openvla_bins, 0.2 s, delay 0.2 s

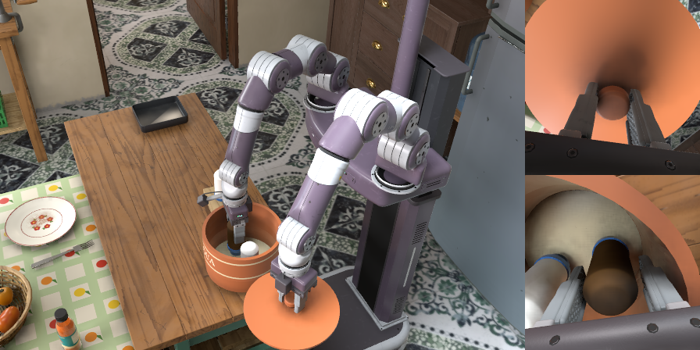R -77 159 1625, -1 74 67, -31 -64 70, 61. L 68 288 1300, -1 75 67, 75 44 -49, 35. Base. Camera 1290, 1 -75 -66

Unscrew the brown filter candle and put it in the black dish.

128 128 128 127 197 189 165 128 128 128 128 128 128 0 128 128 128
